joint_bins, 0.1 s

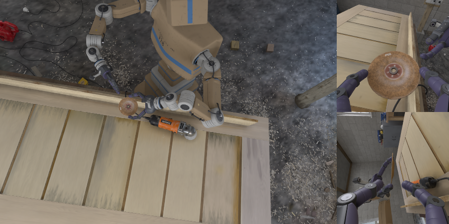R joints 96 15 -88 67 -14 36 -91, 520 100 1059, 3 99 -16, -9 -16 -98, 32, tips 0 -25 146, 0 24 147. L joints 86 55 -44 113 -70 -4 -154, 513 212 1050, 64 -58 -51, -57 -80 19, 93, tips 0 56 146, 0 -53 146. Torso joints 378. Camera 747 646 2216, -30 -24 -93, -79 60 10

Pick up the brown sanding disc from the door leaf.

128 123 128 123 128 128 128 53 128 126 129 128 133 130 128 128 128 128 128 128 128 158 128 128 128 128 128 128 128
